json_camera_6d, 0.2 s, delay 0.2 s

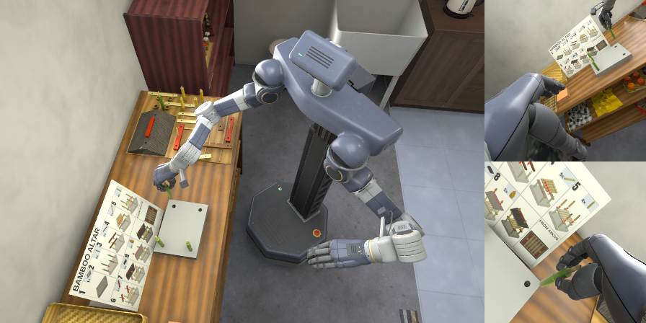R -305 104 1336, -2 52 85, -99 11 -9, 9, tips 15 36 124, 24 59 126, 6 60 125, -10 42 59, -21 40 53. L 259 282 978, -24 50 83, 97 18 17, 96, tips 15 12 123, 21 -106 124, 4 -106 125, -13 -107 122, -28 -104 102. Base. Camera 1374, 0 -53 -85
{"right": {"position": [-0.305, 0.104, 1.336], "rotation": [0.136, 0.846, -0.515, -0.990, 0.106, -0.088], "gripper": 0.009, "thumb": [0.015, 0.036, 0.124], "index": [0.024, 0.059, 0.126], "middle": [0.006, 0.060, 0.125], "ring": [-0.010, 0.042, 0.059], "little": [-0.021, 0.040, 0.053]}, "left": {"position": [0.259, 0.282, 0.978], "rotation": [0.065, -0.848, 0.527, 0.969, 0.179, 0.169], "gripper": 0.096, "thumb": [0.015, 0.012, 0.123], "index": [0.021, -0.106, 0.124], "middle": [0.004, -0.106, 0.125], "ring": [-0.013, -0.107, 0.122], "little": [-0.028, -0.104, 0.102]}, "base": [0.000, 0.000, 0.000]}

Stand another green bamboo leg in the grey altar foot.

{"right": {"position": [-0.301, 0.142, 1.364], "rotation": [0.138, 0.844, -0.519, -0.990, 0.106, -0.091], "gripper": 0.000, "thumb": [0.015, 0.039, 0.124], "index": [0.024, 0.058, 0.124], "middle": [0.006, 0.058, 0.124], "ring": [-0.010, 0.042, 0.058], "little": [-0.021, 0.041, 0.053]}, "left": {"position": [0.259, 0.281, 0.978], "rotation": [0.065, -0.847, 0.527, 0.969, 0.179, 0.169], "gripper": 0.096, "thumb": [0.015, 0.012, 0.123], "index": [0.021, -0.106, 0.124], "middle": [0.004, -0.106, 0.125], "ring": [-0.013, -0.107, 0.122], "little": [-0.028, -0.104, 0.102]}, "base": [0.000, 0.000, 0.000]}
